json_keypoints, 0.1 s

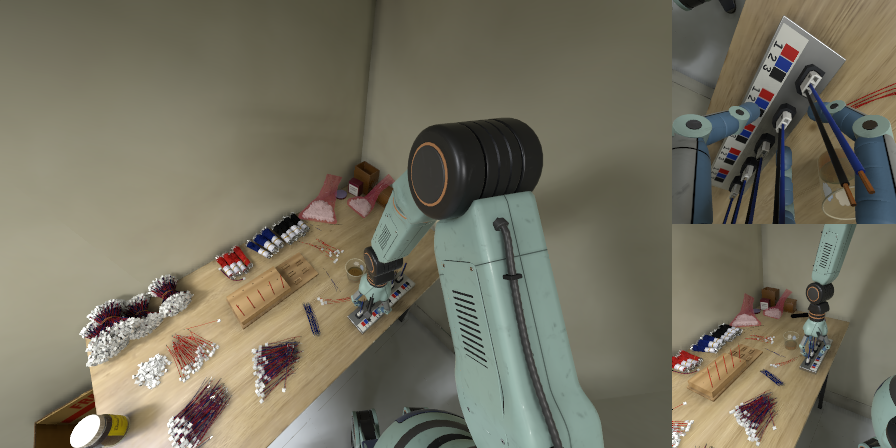R 365 79 47, 0 0 -100, 79 61 0, 53, tips 0 -35 147, 30 17 147, -30 17 146. Base. Camera 50 206 796, 65 -3 -76, -5 -100 0
{"arm": {"points": [365.8, 78.7, 167.3, 336.5, 56.5, 47.4, 394.2, 101.1, 47.2], "thumb": [0.0, -34.8, 146.6], "index": [29.9, 17.1, 146.5], "middle": [-29.7, 17.1, 146.4]}, "base": [0.0, 0.0, 0.000]}

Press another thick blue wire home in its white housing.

{"arm": {"points": [376.0, 65.5, 178.1, 346.6, 43.3, 58.2, 404.4, 88.0, 58.0], "thumb": [0.0, -35.3, 146.7], "index": [29.7, 17.1, 146.4], "middle": [-29.8, 17.2, 146.4]}, "base": [0.1, -0.1, 0.000]}
